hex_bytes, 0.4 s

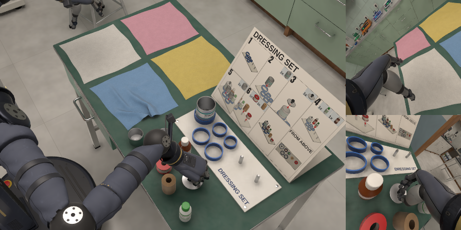R 61 1037 505, 0 100 0, 98 0 -18, 14, tips 15 31 124, 24 58 125, 6 61 125, -10 40 59, -21 40 54. L -326 917 1093, 0 100 0, -79 0 -61, 96, tips 15 12 123, 21 -106 124, 4 -106 125, -13 -107 122, -28 -104 102. Base. Camera 1895, 0 82 58, 100 0 0

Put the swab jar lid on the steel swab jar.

802805632800800800FFF7F47CE81880381E80F80281A81080280E7E67FE8067F2800800800800800800000800800800800800800800800800800800800800800800800800800
